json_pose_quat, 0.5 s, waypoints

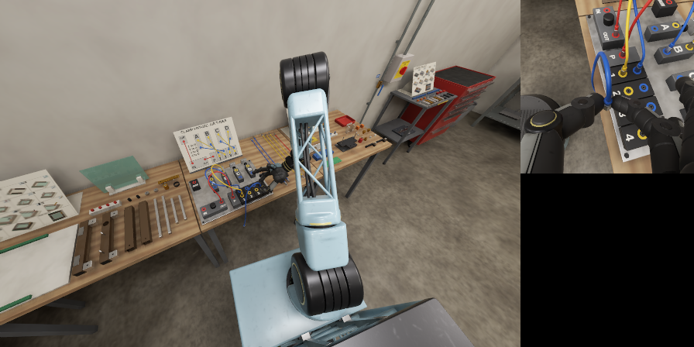R 595 -9 1034, 7 70 -71, 100 -10 0, 6, tips 0 -15 175, 30 94 177, 0 14 177, -30 98 176. Base. Head -17 49. Camera 15 180 1835, 63 -20 -75, -30 -96 0
{"arm": {"position": [0.595, -0.009, 1.034], "rotation": [0.256, -0.684, -0.620, -0.285], "gripper": 0.006, "thumb": [0.000, -0.015, 0.175], "index": [0.030, 0.094, 0.177], "middle": [0.000, 0.014, 0.177], "ring": [-0.030, 0.098, 0.176]}, "base": [0.000, 0.000, 0.000], "head": [-0.301, 0.850]}

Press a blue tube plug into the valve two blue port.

{"arm": {"position": [0.675, 0.032, 1.005], "rotation": [0.177, -0.799, -0.466, -0.337], "gripper": 0.000, "thumb": [0.000, 0.007, 0.164], "middle": [0.000, -0.021, 0.157], "ring": [-0.030, 0.097, 0.176]}, "head": [-0.298, 0.850]}
